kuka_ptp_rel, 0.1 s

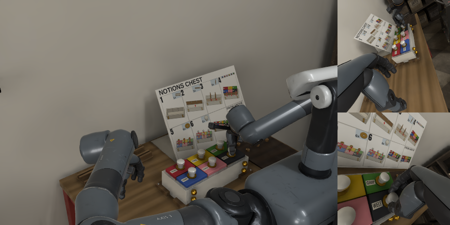R joints 85 74 -93 135 55 -91 127, 513 -191 119, 1 0 -100, 73 -69 1, 18, tips 11 29 123, 25 63 125, 6 65 125, -14 43 56. L joints 93 116 -86 136 125 -51 -28, 439 260 208, 1 0 -100, -52 85 0, 66, tips 17 -6 124, 27 -88 125, 6 -88 125, -13 -40 67. Torso joints 591. Base. Camera -333 623 936, 73 -47 -50, -54 -84 0

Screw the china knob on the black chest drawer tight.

R: PTP_REL {A1 -0.50, A2 1.65, A3 -0.11, A4 0.57, A5 -1.58, A6 3.06, A7 -3.72}
R: GRIP(18.7)
R: SET_thumb({thumb_x 0.1, thumb_y -1.2, thumb_z 0.0})
R: SET_index({index_x 0.0, index_y 2.2, index_z 0.1})
R: SET_middle({middle_x 0.0, middle_y 2.1, middle_z 0.0})
L: PTP_REL {A1 -0.01, A2 -0.11, A3 0.00, A4 -0.11, A5 0.01, A6 -0.03, A7 0.00}
L: GRIP(65.8)
SET_base({forward -0.1, left 0.0, turn_left -0.05})
